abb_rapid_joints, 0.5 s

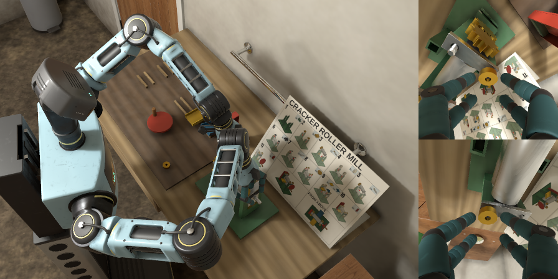R joints 113 34 -106 100 -90 93 -154, 509 -169 1017, 20 -27 -94, 80 60 0, 34, tips 18 -25 131, 19 25 131, -19 25 131, -19 -25 131. L joints 127 13 -121 94 -68 55 134, 514 -12 1017, 30 -15 -94, 45 89 0, 34, tips 18 25 131, 19 -26 131, -19 -25 131, -19 25 131. Torso joints 675. Base. Camera 244 -688 2119, 15 55 -82, 96 -26 -1
T_ROB_R: MoveAbsJ [112.8,33.5,-106.3,99.8,-89.7,92.7,-153.8], vmax, fine, tool0;
T_ROB_R: g_MoveTo 33.6;
T_ROB_R: Set_thumb [18.5,-25.0,130.6];
T_ROB_R: Set_index [18.6,24.9,130.8];
T_ROB_R: Set_middle [-18.6,25.2,130.9];
T_ROB_R: Set_ring [-18.6,-25.1,130.8];
T_ROB_L: MoveAbsJ [126.8,13.0,-121.5,94.2,-68.3,54.8,134.2], vmax, fine, tool0;
T_ROB_L: g_MoveTo 34.2;
T_ROB_L: Set_thumb [18.4,24.8,130.9];
T_ROB_L: Set_index [18.6,-25.6,131.0];
T_ROB_L: Set_middle [-18.6,-24.7,130.9];
T_ROB_L: Set_ring [-18.6,25.2,131.0];
Set_torso [675.0];
Set_base [0.0,0.0,0.0];

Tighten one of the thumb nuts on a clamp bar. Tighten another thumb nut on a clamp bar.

T_ROB_R: MoveAbsJ [112.9,33.6,-106.2,100.0,-89.5,92.8,-153.5], vmax, fine, tool0;
T_ROB_R: g_MoveTo 24.0;
T_ROB_R: Set_thumb [18.5,-22.0,130.6];
T_ROB_R: Set_index [18.6,21.2,130.8];
T_ROB_R: Set_middle [-18.6,20.7,130.9];
T_ROB_R: Set_ring [-18.6,-20.6,130.9];
T_ROB_L: MoveAbsJ [126.8,13.0,-121.4,94.3,-68.3,54.8,134.2], vmax, fine, tool0;
T_ROB_L: g_MoveTo 23.9;
T_ROB_L: Set_thumb [18.4,21.2,130.9];
T_ROB_L: Set_index [18.6,-22.0,130.9];
T_ROB_L: Set_middle [-18.6,-20.2,130.9];
T_ROB_L: Set_ring [-18.6,20.2,131.0];
Set_base [0.0,0.1,0.0];
